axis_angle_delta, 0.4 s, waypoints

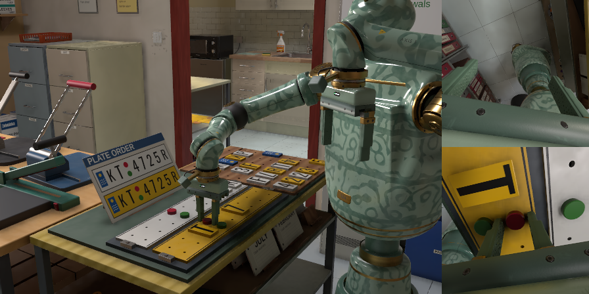R 490 -162 44, 1 1 -100, 57 -82 0, 37. L 364 266 357, 0 0 -100, 0 -100 0, 110. Base. Camera 946 1026 629, -37 -89 -28, -92 39 -1

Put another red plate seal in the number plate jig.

right position: 0.0 0.0 1.7; rotation: 0.75 0.66 -0.09 0.1; gripper: 3.7
left position: 0.0 0.0 0.0
base: 0.0 0.0 0.0
